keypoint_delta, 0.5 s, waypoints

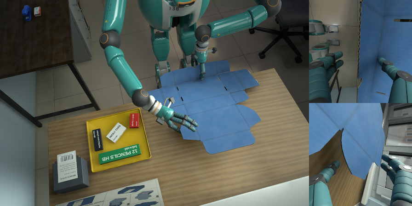R 80 920 374, 79 45 -41, 41 -89 -20, 99, tips 0 -59 146, 12 58 147, -12 58 147. L 166 991 727, 0 99 -11, 22 -11 -97, 84, tips 0 52 146, 12 -50 147, -12 -50 147. Base. Camera 1774, -5 88 48, 100 6 0

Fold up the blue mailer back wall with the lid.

R555499500498505502502497500t500501500i500500500m500501500 L500501500500501505502499497t500498499i500500500m500500500
